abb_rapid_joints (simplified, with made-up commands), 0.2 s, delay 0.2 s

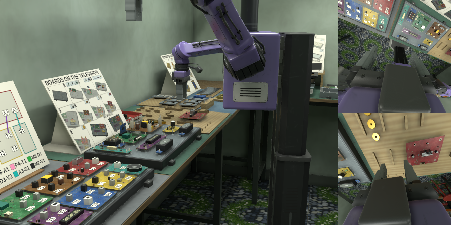R joints 76 111 97 131 -60 -98 63, 320 -435 931, 0 0 -100, -21 -98 0, 50. L joints 153 41 66 93 10 -139 102, 407 196 1287, 0 0 -100, 0 -100 0, 94. Torso joints 749. Base. Camera 133 1513 1275, 12 -97 -21, -99 -13 1
T_ROB_R: MoveAbsJ [76.2,110.6,96.8,131.3,-60.3,-98.3,63.1], v10, fine, tool0;
T_ROB_R: g_MoveTo 49.7;
T_ROB_L: MoveAbsJ [153.1,41.1,65.7,92.5,9.8,-139.2,102.3], v10, fine, tool0;
T_ROB_L: g_MoveTo 94.0;
Set_torso [749.0];
Set_base [0.0,0.0,0.0];

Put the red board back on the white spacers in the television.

T_ROB_R: MoveAbsJ [78.4,119.7,88.1,118.3,-63.5,-91.5,38.0], v300, fine, tool0;
T_ROB_L: MoveAbsJ [153.1,41.0,65.6,92.3,9.9,-139.3,102.3], v10, fine, tool0;
Set_torso [747.9];
